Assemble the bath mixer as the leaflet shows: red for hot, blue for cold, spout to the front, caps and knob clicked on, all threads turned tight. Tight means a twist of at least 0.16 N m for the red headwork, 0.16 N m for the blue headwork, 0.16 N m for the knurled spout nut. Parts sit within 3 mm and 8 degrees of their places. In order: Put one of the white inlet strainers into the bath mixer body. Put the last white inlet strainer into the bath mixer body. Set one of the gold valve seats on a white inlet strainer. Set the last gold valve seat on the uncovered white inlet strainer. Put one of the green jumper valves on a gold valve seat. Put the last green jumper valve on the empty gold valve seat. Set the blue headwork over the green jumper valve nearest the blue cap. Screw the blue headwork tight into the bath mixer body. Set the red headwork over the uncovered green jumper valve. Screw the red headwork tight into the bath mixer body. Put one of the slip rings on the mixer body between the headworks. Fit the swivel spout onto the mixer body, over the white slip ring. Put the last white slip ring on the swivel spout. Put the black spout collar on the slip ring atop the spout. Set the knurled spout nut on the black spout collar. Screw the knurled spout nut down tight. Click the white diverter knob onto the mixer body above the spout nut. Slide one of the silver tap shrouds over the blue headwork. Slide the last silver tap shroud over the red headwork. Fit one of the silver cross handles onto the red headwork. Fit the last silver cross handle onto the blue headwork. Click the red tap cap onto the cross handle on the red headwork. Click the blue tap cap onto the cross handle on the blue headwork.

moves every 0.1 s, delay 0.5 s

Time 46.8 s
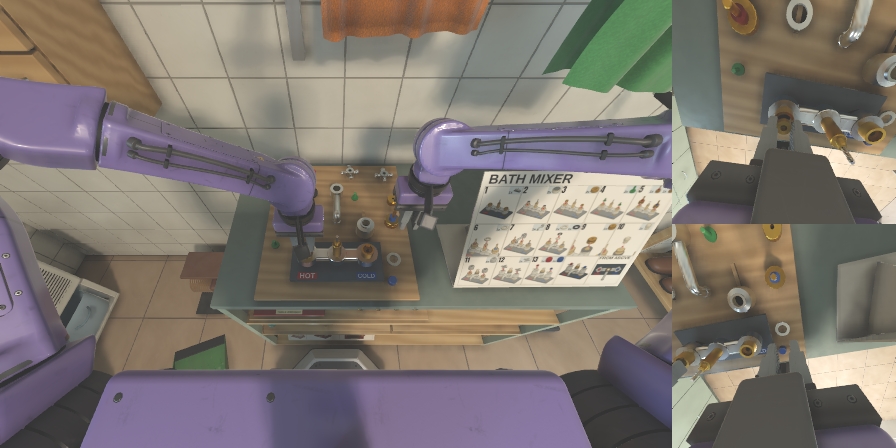C557 R540621325500600500600500501018e606536281 L481634318500600500600500501020e418530291 E500557

hold
L500500500500500500510
hold
hold
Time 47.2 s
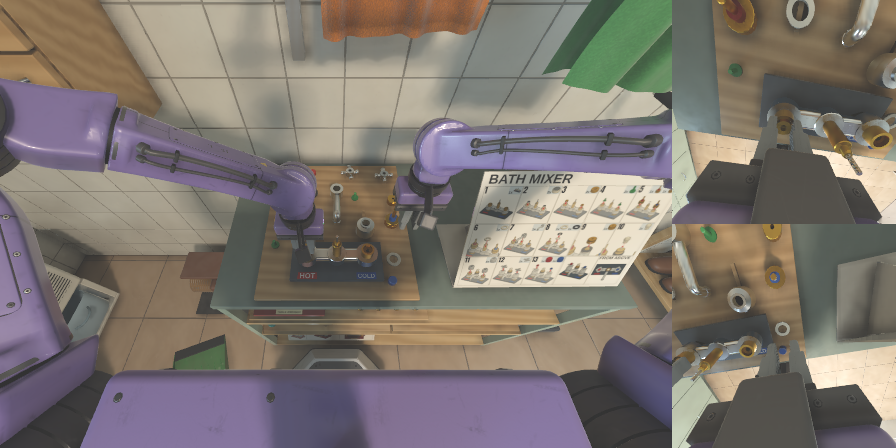C557 R540621325500600500600500501018e606536281 L481636318500600500600500501020e419531292 E500557

hold
R499501501 L500499500
R495504509 L498494501
R490508519 L493490504500500500487e490499496
R482515534 L480491512e479503494
